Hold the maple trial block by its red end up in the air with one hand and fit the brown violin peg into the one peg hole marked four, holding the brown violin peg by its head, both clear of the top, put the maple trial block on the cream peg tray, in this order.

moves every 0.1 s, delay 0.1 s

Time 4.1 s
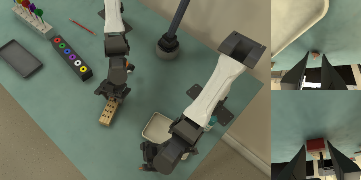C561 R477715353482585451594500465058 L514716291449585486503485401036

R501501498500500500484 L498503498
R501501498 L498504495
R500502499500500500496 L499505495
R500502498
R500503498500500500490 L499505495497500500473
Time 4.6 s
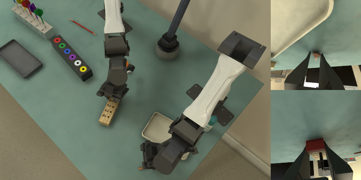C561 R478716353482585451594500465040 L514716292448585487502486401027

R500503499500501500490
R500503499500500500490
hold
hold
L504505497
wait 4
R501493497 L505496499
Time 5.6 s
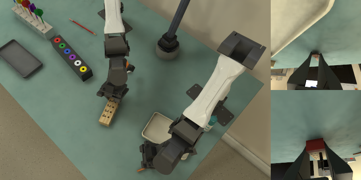C561 R478716353482585451594500465039 L513716292446583486503486401020

R503484493499499501500 L505486501499499497500
R506477485499493503500 L507473506504496497500
R508474478498484506500 L507462511510490499500
R510475472497472510500 L508456520520481500500
R512479469496463514500 L509454527528474501500
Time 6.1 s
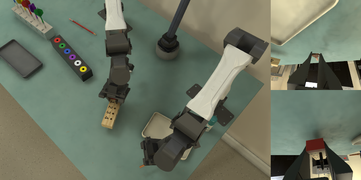C561 R481706346486583447598506483039 L515703296450586490514498401020

R514482465494459517500 L510453533534470501500
R514483461492458519500 L510454537536468501500
R514484460490458520500 L510458537537468501500
R513484460488458521500 L508462536537467502500
R513485461487460522500 L506469532535468502500
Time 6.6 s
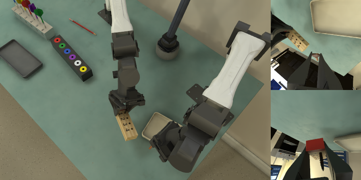C561 R486700332501576435586533539039 L519685310447584511555544429020

R514485461486462522500 L505473527535469501500
R514485464486468520500 L503481520531473501500
R514486468487474517500 L500488514526477501500
R512487473490482512500 L496497506519483501500
R509488479494489507500 L494504500511490501500
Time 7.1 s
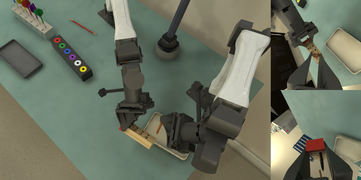C561 R492695317515565426541564565039 L521676320437574524573567487020

R505491486 L495505498506495501500
L497502499
R502498497498499501500
hold
hold
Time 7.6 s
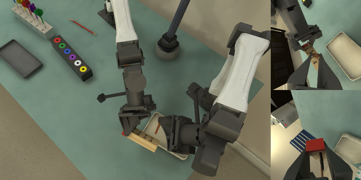C561 R494693313517563425534568565039 L519677319435572525574568496020

L497505499500500502500
L496511498499501502500
L495513498498501503500
L495511498498501503500
L495508499
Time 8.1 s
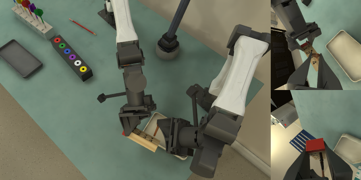C561 R494693313517563425533568565039 L518682319434571525572569493020

L496506499499501502500
hold
L498501500
hold
hold
L499501500
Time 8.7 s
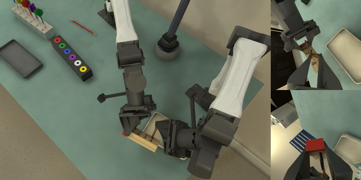C561 R494693313517563425533568565039 L517683318433571524571570492020

L499503499
L498503499
L498503499
hold
L499501499
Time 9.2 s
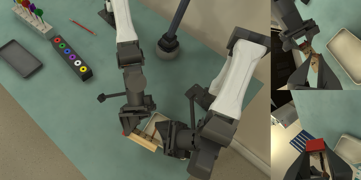C561 R494693313517564425533568565039 L517684318433570525571570492020

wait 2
L498501499
L497501498
L497501497
R501496496498499499500 L497501497
R502496496 L497502497
L497503497
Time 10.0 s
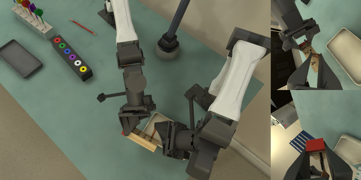C561 R493693313517564425533568565039 L516685318433570525571570492020

L497504496
L497504495
hold
L498501498
hold
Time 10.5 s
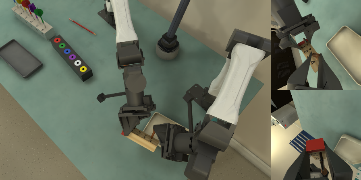C561 R494693313517564425533568565039 L516686316433570525571570492020

hold
R504495497 L497504495499500501500
R506494498497500497500 L496508492498499502500
R512497501491509488500 L496510490502490510500
R517497503485514481500 L496510489504483515500
R518486495490500489500 L497508486496494505500
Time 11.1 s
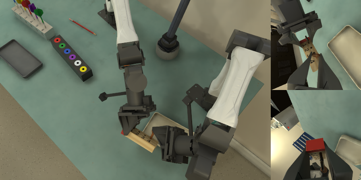C561 R494695315514561422543567560039 L515689315427564523566575500020

R515474483498480504500 L496507482484511489500
R514468476506466515500 L496507479476523478500
R518472477507465514500 L497509480475523478500
R522481488498483498500 L499509483486507492500
R525491499486504481500 L500509484498487509500
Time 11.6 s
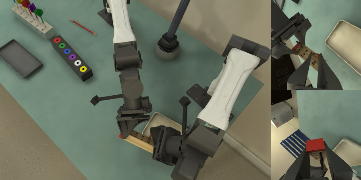C561 R492691311518571433516566574039 L514689314444578527575562476020

R527495505479517470500 L500510486506475519500
R527490506478518470500 L499508487506474520500
R522480496487500486500 L498507485496491506500
R516470485498479503500 L497507483484510489500
R515466478505465514500 L495507480475522478500
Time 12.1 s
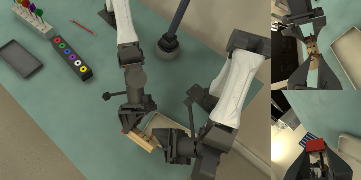C561 R494694315516557420547567557039 L514689314424561522563577502020

R520471479506463514500 L496509479474523477500
R525480488496481498500 L498510481485507491500
R528489499485503480500 L499510483497487508500
R530494504478515469500 L500510484505474518500
R528489502477516470500 L499509485506474520500
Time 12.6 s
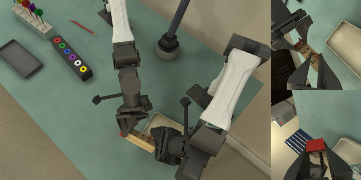C561 R493693313521563426532568566039 L514690314435572525571569488020

R524480493486498486500 L498508483496491506500
R519471484497477503500 L496508482484510489500
R517467478505463514500 L495508479475522478500
R522470479506462513500 L496510478474522477500
R527478488496480498500 L499510480485506491500
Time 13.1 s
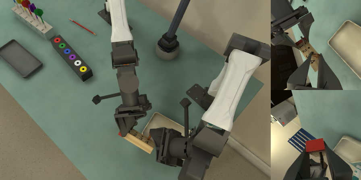C561 R492691311525568431520566572039 L513689313441576526573564478020

R531486498485501480500 L500510482497487508500
R533489504477513469500 L501510484505475518500
R532484504476514469500 L499508485506474519500
R527475495485497484500 L498507483496490506500
R521467484496476502500 L496507480483509489500
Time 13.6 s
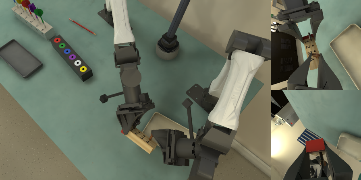C561 R495695315522552417550567555039 L514690314423561520563578504020

R520463478504462513500 L494507478474522478500
R525467480505461512500 L495509478473523477500
R530475489495478496500 L499511481485506491500
R533483498483499479500 L501511483497487508500
R536486503476512468500 L501512484505474518500
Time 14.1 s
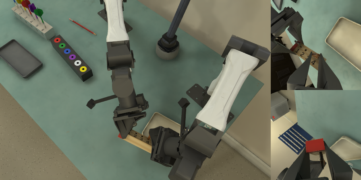C561 R493691311531565431521566572039 L514690313441577526574564478020

R534481503474513468500 L500510485506474519500
R529473496483495483500 L498508484496491505500
R523465486494474501500 L496507480483510489500
R522460481503460512500 L493507477474522478500
R526464481506457513500 L493509476472524476500
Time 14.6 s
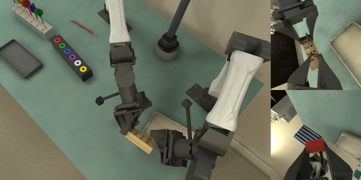C561 R493692313531555422537568563039 L513690313430567524568573492020

R530470487502466505500 L495510476477516482500
L495510476
L495510475486500497500
R533479494493486489500
hold
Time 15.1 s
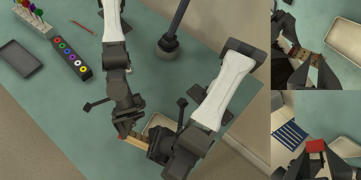C561 R492690310537569438510563577039 L513690313449582528575558468020

R533479495
R532480496492489488500 L494510476488496502500
R528485501487500482500 L495510480496488509500
R524490507482512476500 L495508484504481517500
R524488509480514474500 L496506485506479519500
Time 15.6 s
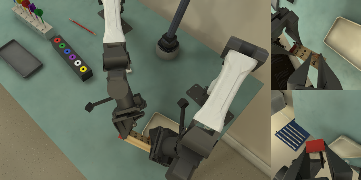C561 R492691312536564432520566573039 L513691313442577527574563477020

R524483505481508479500 L497506485502483514500
R523478497488495489500 L498507484495493504500
R518476491495486499500 L498506484488503495500
R511482491500488504500 L499503489490505494500
R505493494502495505500 L502501497496503495500
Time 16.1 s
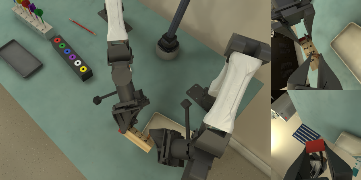C561 R492692314532554422538568562039 L512689314429566526566574491020

R499502498503501505500 L504499504501500497500
R492507500503505507500 L505497509505499497500
R491507501503505506500 L504496510505499498500
R491506501502504505500
hold
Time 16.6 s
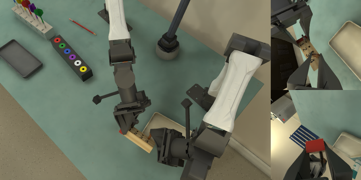C561 R492692314527559424535567565039 L513689314431568526568573490020

hold
R497500500500501502500 L501499504503500500500
R500495498499500500500 L501500501501500500523
R500494498 L501500501500500500500
hold
hold
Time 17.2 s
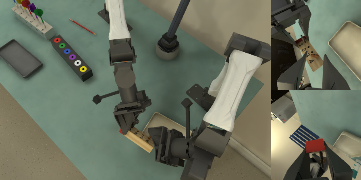C561 R492691314528559424535567565039 L513689314431568526568573489043

L501498501
L506491502
R500498499 L510482501
R507501501 L506476494
R516504504 L497475486
R528506507501501497500 L489482482
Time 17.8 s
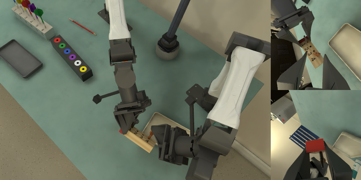C561 R493692315527560424535567565039 L516684314431568526568573489043

R536506509505503492500 L485490484501500500531
R541506510512507485500 L489496489501500500500
R542508511519510479500
R541510512522511475500
R538512511523511475500
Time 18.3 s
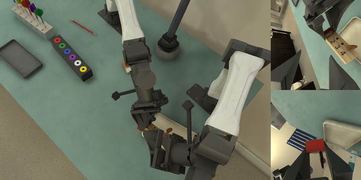C561 R509696320532566432550549572039 L512679307431568526568573489074

R530513509521509478500
R523513507518508481500
R518515505513506485500
R512515502508504490500
R507511500
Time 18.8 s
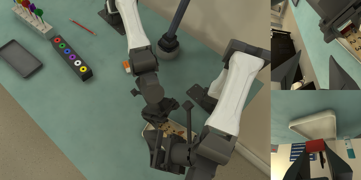C561 R522703325546573449570505572039 L512679307431568526568573489074

hold
hold
hold
R503505499499500498500
R503511500499501497500
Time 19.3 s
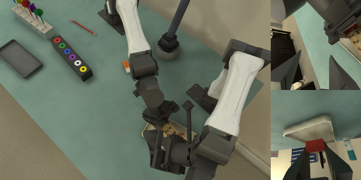C561 R523707325548573451571500570039 L512679307431568526568573489074

R503514500
R503511499
R502508497
R502508498499500498500
R501510503502500500500
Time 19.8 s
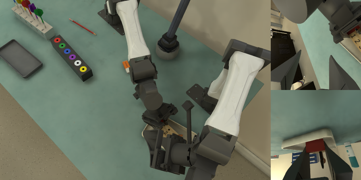C561 R523713326548572451572499570039 L511679307431568526568573489074

R498513508504501501500
R496513509505501502500
hold
hold
R497506505503500501519
R498502500501500500500
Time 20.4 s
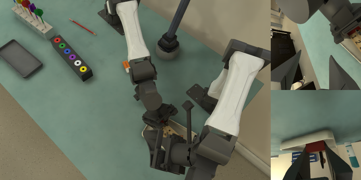C561 R524714326549571450572499570039 L511679307431568526568573489074

R499501500500500500500
R499499501
R499492502
R498482503
R495468507
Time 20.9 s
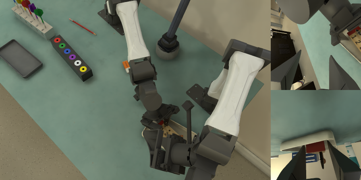C561 R523713325550571450572499570058 L511679307431568526568573489074

R491459511500500500517
R489455514
R488457515
R489465513
R491474510
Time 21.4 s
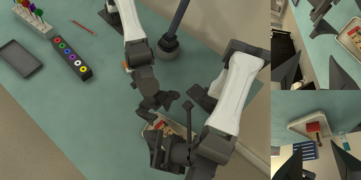C561 R519696330549571450572499569075 L511679307431568526568573489074

R494485506
hold
hold
hold
R501497501
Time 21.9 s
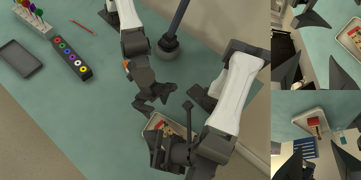C561 R517690332549572450572499569075 L511679307431568526568573489074

hold
hold
hold
hold
hold
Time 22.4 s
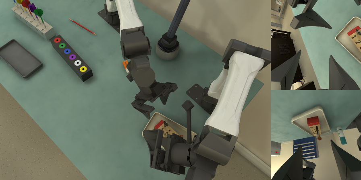C561 R517690332549572450572499569075 L511679307431568526568573489074

hold
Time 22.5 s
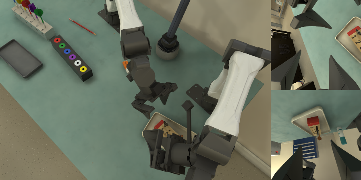C561 R517690332549572450572499569075 L511679307431568526568573489074

hold
hold
hold
hold
hold
hold
hold
hold
hold
hold
hold
hold
hold
hold
hold
hold
hold
hold
hold
hold
hold
hold
hold
hold
hold
hold
hold
hold
hold
hold
hold
hold
hold
hold
hold
R500498501
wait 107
done
